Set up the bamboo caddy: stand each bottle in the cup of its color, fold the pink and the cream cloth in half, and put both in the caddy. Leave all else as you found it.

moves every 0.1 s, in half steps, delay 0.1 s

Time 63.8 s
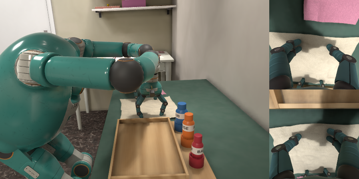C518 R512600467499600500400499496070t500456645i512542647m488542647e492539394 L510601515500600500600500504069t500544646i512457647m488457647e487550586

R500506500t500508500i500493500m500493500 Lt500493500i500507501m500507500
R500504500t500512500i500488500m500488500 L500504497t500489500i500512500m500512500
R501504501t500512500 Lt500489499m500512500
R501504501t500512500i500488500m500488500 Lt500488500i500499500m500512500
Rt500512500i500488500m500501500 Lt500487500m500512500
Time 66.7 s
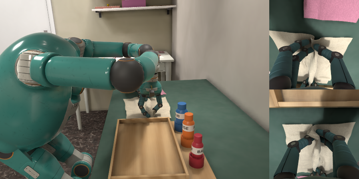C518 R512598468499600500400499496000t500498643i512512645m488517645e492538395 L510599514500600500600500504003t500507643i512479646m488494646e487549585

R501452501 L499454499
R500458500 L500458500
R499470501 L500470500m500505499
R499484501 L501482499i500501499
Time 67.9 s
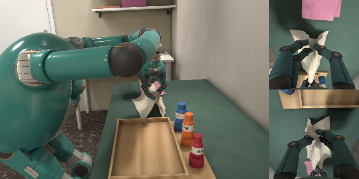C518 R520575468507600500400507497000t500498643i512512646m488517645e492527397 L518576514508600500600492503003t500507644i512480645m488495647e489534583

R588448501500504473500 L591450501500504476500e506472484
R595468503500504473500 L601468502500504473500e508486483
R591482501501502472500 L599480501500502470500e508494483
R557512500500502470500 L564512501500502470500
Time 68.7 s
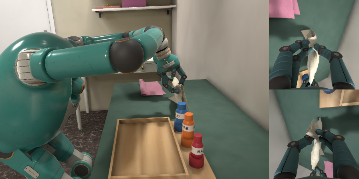C518 R538577469542591500409542500000t500498643i512512646m488517645e492528396 L538579514542591500591458499003t500507644i512480645m488495647e489536584

R436560499501500493500e495520485 L438562500498500493500
R433558499500500494500 L435560500500500494500
R432556500500500494500 L434556502501500496500e491524513
R432550500501500496500 L432550500500500494500
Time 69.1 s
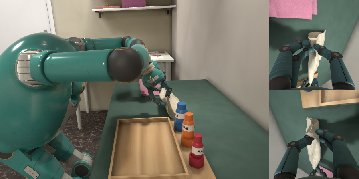C518 R524590469547588500412547500000t500498643i512512646m488517645e491533393 L524591515547588500588453499003t500507644i512480645m488495647e486542589

R435544500501500496500 L433544499
R443534500 L443534500500500497500
R462522500499500499500 L462522500
R480510501 L482512499
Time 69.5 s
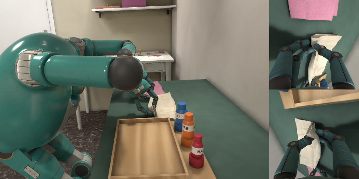C518 R512597469550587500413550500000t500498643i512512646m488517645e491538394 L512599514550587499587450500003t500507644i512480645m488495647e485547590

L494504500
hold
hold
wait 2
Rt500499500i500500499 L500498500501500499500t500499499m500502498
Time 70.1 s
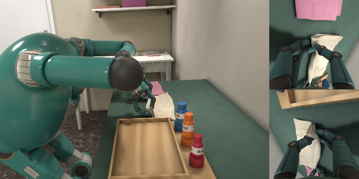C518 R511598469549587500413549500000t500498643i512512646m488517645e492538394 L511599515549587500587451500003t500507644i512480645m488495647e485548590

R500498500t500490502i500505501m500503501 L500496500t500507501i500497501m500493500
Rt500480502i500512501m500507501 L500498500t500516501i500495501m500483500
R499498499t500478502i500513501m500508501 Lt500519501i500494501m500481500
Li500496501
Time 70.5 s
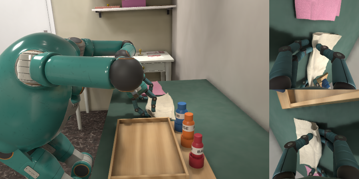C518 R511597469549587500413549500024t500481645i512521646m488522646e492538394 L511599515550587500587450499024t500520645i512476646m488482647e485548589

Lm500492500
hold
Rt500502500i500499500m500498500 Lt500499500i500501500m500501500
R499488501t500504499i500498500 L499486501499500501500t500498500i500502500
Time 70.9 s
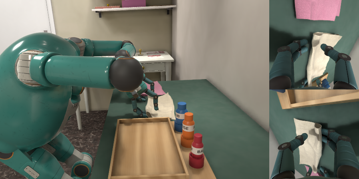C518 R511597469549587500413549500034t500474646i512525646m488525647e492538394 L511599515550587500587450499035t500527645i512474647m488475646e485548589

R495470506500500503500t500501500i500499500m500499500 L497466506499500504500t500500501i500501500m500501500
R491450522500500508500t500501500i500499500m500499500 L494446522500498508500t500499500i500502500m500501500
R489440542499498513500i500499500 L491436540501498511500i500501500e476444535
R490448561499498516500 L490444564499500516500t500497500i500502500m500501500e452440559
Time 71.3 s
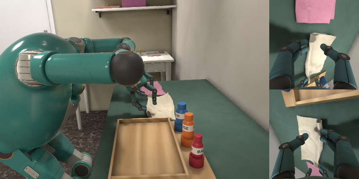C518 R509586475543590500410543499030t500476646i512523646m488523646e493532398 L510587521544590500590456500032t500525645i512476647m488477646e482540594

R492464580499498518500 L491462584499500518500t500494499i500504499m500504499
R497480592499498518500 L493480597498498520500t500499500i500501500m500500501
R499494596499500518500 L496494602500498521500i500499500
R500500598501500520500 L498500603501498520500m500499501
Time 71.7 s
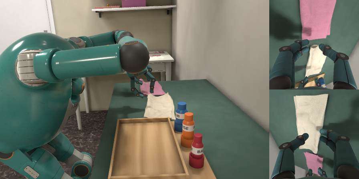C518 R508583495529596500404529498030t500476646i512523646m488523646e498530417 L508583542529596500596471501029t500523645i512478646m488477647e465531610

R501500600501498520500 L498500603499498518500
R501498600499498518500 L495500604499498518500
R500498598499498518500 L495498604499498518500
R500500598501498517500e485496597 L494500602501500520500
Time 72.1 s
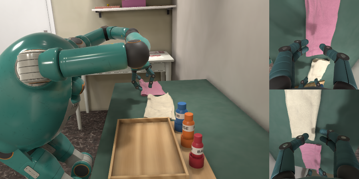C518 R507583514516599500401516497030t500476646i512523646m488523646e498532439 L507583562517598500598483503029t500524645i512477646m488477647e448524619

R502500596501498517500 L493500599501500520500
R501502591501500517500 L493504597501498517500
R501504582502500515500 L493508588499498516500
R501510558502500510500 L494514563499500513500
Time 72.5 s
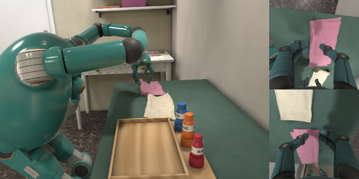C518 R506583534503600500400503496030t500476646i512523646m488523646e492532460 L505584583504600499600496504029t500524645i512477646m488477647e438520621

R503516532500500506500 L497522533502500507500
R502514513500500503500 L499520513502500504500
hold
R501502499
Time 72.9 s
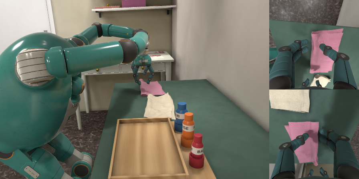C518 R506586538500600500400499496030t500476646i512523646m488523646e489533465 L505587588500600500600500504029t500524645i512477646m488477647e438520621

hold
hold
hold
R499514501501500499500 L500514500500500497500
R496534504501502496500 L501534501501502496500
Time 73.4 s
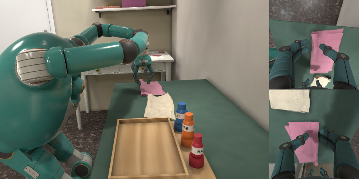C518 R507586538500600500400500496030t500476646i512523646m488523646e489534465 L505588588500600500600500504029t500524645i512477646m488477647e438521621

R493552505500502494500 L501552501501502496500
R493562505500502494500 L503560500500502494500
R494556503 L503556500500502494500
R499542501 L500532500
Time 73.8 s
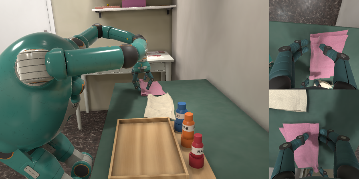C518 R505598539504600500400504497030t500476646i512523646m488523646e489541465 L505599588503600500600497502029t500524645i512477646m488477647e439523621

R501524501 L500506500
R500514500
R503510500 L501500501
R503506500 L501504501
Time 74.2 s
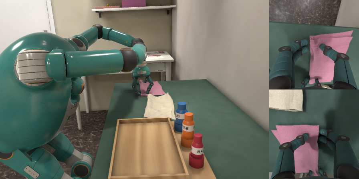C518 R505601539503600500400503497028t500476646i512522645m488522645e489542465 L505601588505600500600495502029t500524645i512477646m488477647e439523621

R503504500500502497500i500502502m500502502 L500504500
L500504500
L501506501
R503506500500500500500m500502501 Lm500499500
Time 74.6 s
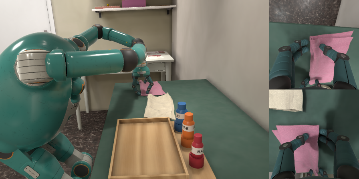C518 R505601539504600500400504498029t500476646i512522647m488522646e489542465 L505601588504600500600496502029t500524645i512477646m488478647e439523621

Ri500502501
Lm500499500
Rt500502500i500499501m500499501 Lt500499500i500501500m500501500
R503504500t500510500i500490500m500490500 L503504500t500490500i500509500m500510500
R507504501t500503499i500498499m500498499 L506504500t500489500i500511500m500511500
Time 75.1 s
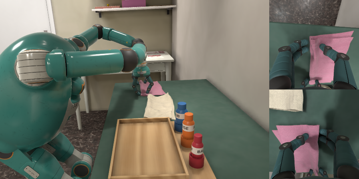C518 R505600539503600500400503498028t500477646i512522647m488522647e489542465 L505601588504600500600496502029t500523645i512477646m488478646e439523621

R511504502t500509497i500492497m500492497 L511504499t500493500i500511500m500511500
R513504501t500513495i500487496m500488496 L513504501t500495500i500505500m500506500
R510500501t500515495i500486497m500488497 L511504499t500499500i500501500m500501500
R507500501 L510504501t500493498i500504499m500506498
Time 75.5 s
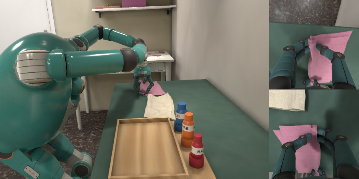C518 R507601539504600500400504498002t500491642i512510644m488510644e489542466 L507601588504600500600496502010t500513645i512487646m488484647e440524621

R507502501i500494498m500494498 L508504500t500488495i500509497m500511496
R506504500t500505499i500495499m500494499 L507502498t500487494i500510496m500513495
Rt500505498 Lt500492496i500508497m500508497
Rt500506498i500494499 Lt500497499i500505498m500504499
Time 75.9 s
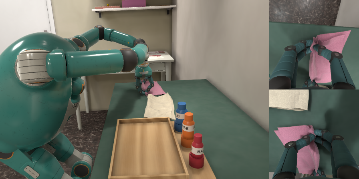C518 R508601539504600500400504498000t500494642i512507644m488508644e489542466 L508602588504600500600496502000t500505642i512491645m488492644e441525621

Rm500494498 Lt500499500i500503499m500502500
R501502501t500505499i500496499m500495499 Lt500500501i500502499m500501500
Rt500503499i500497499m500496499 Lt500500501i500501500
Rt500502500i500498500m500497500 Lt500501501m500500501
R500502500 Lm500501500
Rt500501500 Lt500499500i500502500
R501500501 L500500500
R500500503 L500498500m500502500
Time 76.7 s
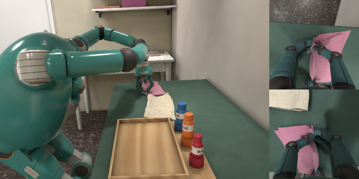C518 R508601539504600500400504498000t500494643i512507645m488507645e489542466 L508602588504600500600496502000t500506644i512491646m488492645e441525621

R500498503 L501496499t500498499i500503499
Rm500498499
R500496500 L501496499m500502499
R500486500t500501500 L500488500
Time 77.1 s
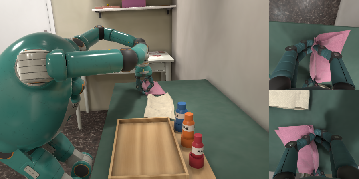C518 R508601540504600500400504498000t500493643i512507646m488507646e488542466 L508601587504600500600496502000t500506644i512492646m488492646e441525621

R501474501 L500476500
R503462503500502500500 L501464499500502500500
R504456501500502497500 L503460500
R503464500 L503466500
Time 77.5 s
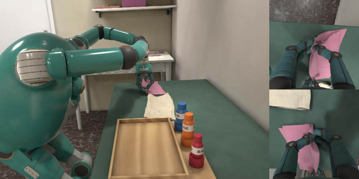C518 R509594540504600500400504499000t500493644i512507645m488507645e488538467 L508595587504600500600496501000t500506644i512492646m488492646e440523621

R500476500 L503478500501500499500
R501488499 L501490499
L500496500
hold
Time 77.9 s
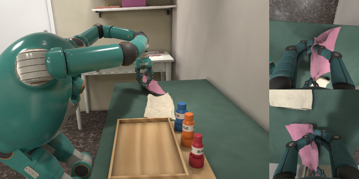C518 R509590540505600500400505499000t500493644i512507645m488507645e488536467 L509591587505600501600495501000t500506644i512492646m488492646e440522621

hold
hold
R503480494500500497500 L503480494500500497500
R506454487501502493500 L506454487498500493500
R512424478501502487500 L512424478499502489500
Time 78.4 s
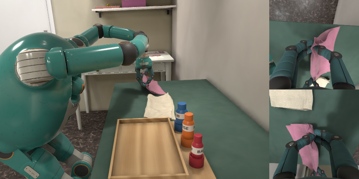C518 R510585539508600500400508499000t500493644i512507645m488507645e489533465 L509586586508600500600492501000t500506644i512492646m488492646e439521621

R514408470499500486500 L515408468501502484500
R516410453499500486500e515444451 L515410451501500484500
R515422433499500486500e521450432 L515424433499500486500e532504491
R513448412499500489500e526470412 L514448413499500489500
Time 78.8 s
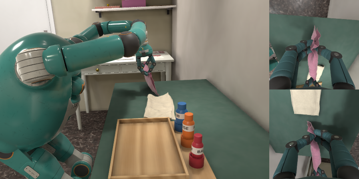C518 R513568531517598500402517499000t500493644i512507645m488507645e493522454 L513569578518598500598482501000t500506644i512492646m488492645e442520620

R511472399500500494500e526488400 L511472399501500493500
R510494390498500496500e522502393 L510492390
R509498389 L510498390500500497500
R506500389499502499500 L508500391
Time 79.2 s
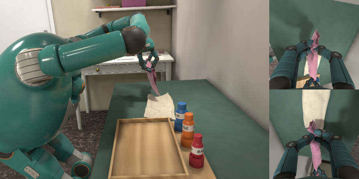C518 R516562508523597501403523499000t500493644i512507645m488507645e497521431 L515563555523597500597477500000t500506644i512492646m488492645e461525612

R506502389 L508500391500500497500
R508502391499500499500 L508500391500500497500
R508502391500500497500 L508502391
R508500391500500497500e464470388 L509502389497502497500e567490418
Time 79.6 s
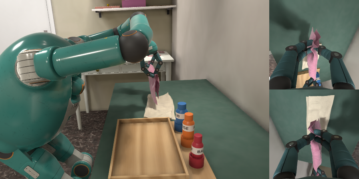C518 R517563484525597500403525500000t500493644i512507645m488507645e495524408 L517563531525597501597475500000t500506644i512492646m488492645e480528596

R508500391 L509500389498502496500e557476414
R506498389499500499500 L508498391498500496500e552482410
R508502391499500499500 L508500391500500497500e548492406
R508502391500500497500 L509502389500500497500e541490402
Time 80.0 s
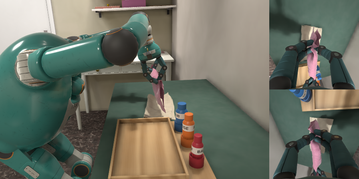C518 R519563460527596500404527500000t500493644i512507645m488507645e485521385 L519563507527596500596473500000t500506644i512492646m488492645e492525576

R506500389500500497500 L507500388e532474399
R508500391 L508500391498500496500e519470401
R508498391498500496500 L508500391498500496500e515480397
R508500391e425508434 L509500392500500497500e510496393
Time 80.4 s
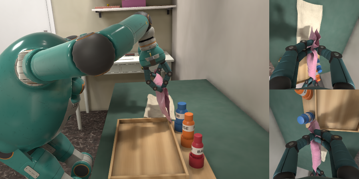C518 R521563436529596500404529500000t500493644i512507645m488507645e469521367 L521564483529596500596471500000t500506644i512492646m488492645e497520553

R508500391500502497500 L509498389498500496500e503498392
R508502391500502497500 L507500388498502496500
R508498391 L508500391498502496500
R508500391500500497500 L508500391498500496500
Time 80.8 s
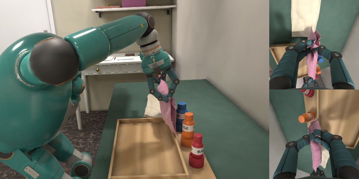C518 R523563412532595500405532500000t500493644i512507645m488507645e452520356 L523563458532595500595468500000t500506644i512492646m488492645e496519529

R505502394498500496500 L505504394498500496500
R493518407498500493500 L494518405498500493500
R478536423500500492500 L479536425501500490500
R465550452501500490500 L467550453499500489500
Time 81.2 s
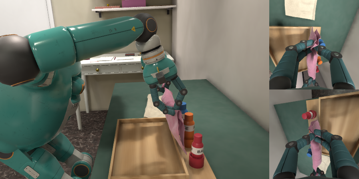C518 R522567388536593500407536500000t500493644i512507645m488507645e435517351 L521568435536593500593464500000t500506644i512492646m488492645e489520509

R455558475501500490500 L455560475498500490500
R446560491498500493500 L449564491498500493500
R442560499500500497500 L446560497
R442558501 L443556500
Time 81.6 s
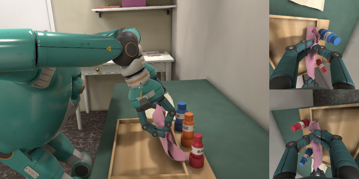C518 R511580384541591500409541500000t500493644i512507645m488507645e421511351 L511580432541591499591459500000t500506644i512492646m488492645e489526507

R442554501500500503500e462488503 L441556500500500503500
R441552500500500506500e469492504 L441552500500500506500
R441546500502500507500 L441548500502500507500
R449534500500500508500 L452536499502500507500
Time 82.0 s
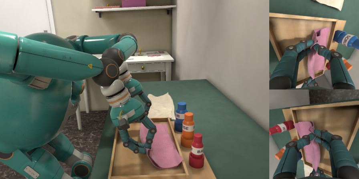C518 R498591384538592500408538500000t500493644i512507645m488507645e414508352 L498592432539592500592461500000t500506644i512492646m488492645e489532505

R465524500 L465524500502500507500
R483512501502500504500 L480512501500500506500
R494504500500500503500
R500500500
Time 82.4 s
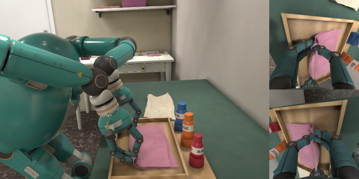C518 R493594384535593500407535500000t500493644i512507645m488507645e412507353 L493595432535594500594465500000t500506644i512492646m488492645e489535504

hold
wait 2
R500498500t500499500i500500499m500499500 L501498501t500499500i500501500m500501500
R500496500t500493501i500507501m500506501 L500496500t500507501i500495501m500494501
Rt500486502i500514501m500513501 Lt500515502i500488501m500487501
